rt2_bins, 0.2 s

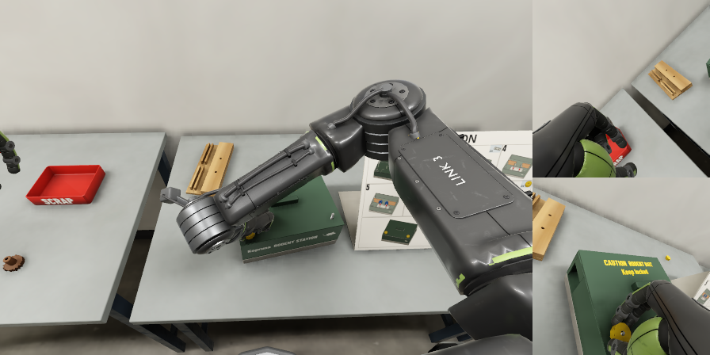R 389 -26 117, 2 1 -100, 72 -69 1, 16, tips 14 31 123, 22 60 124, 3 63 124, -10 43 56, -22 42 51. L 434 332 333, 0 1 -100, -94 34 0, 11, tips 15 -29 124, 15 -65 126, 6 -44 74, -10 -40 66, -21 -39 59. Base. Camera 100 -11 630, 64 -13 -76, -20 -98 0

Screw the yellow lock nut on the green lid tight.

0 128 128 128 127 128 132 244 124 91 148 131 145 136 127 147 138 128 128 128 128 128 128 128 128 128 128 128 128 227 128 128 128 128 128 128 128 128 128 128 128 128 128 128 128 128 128 128
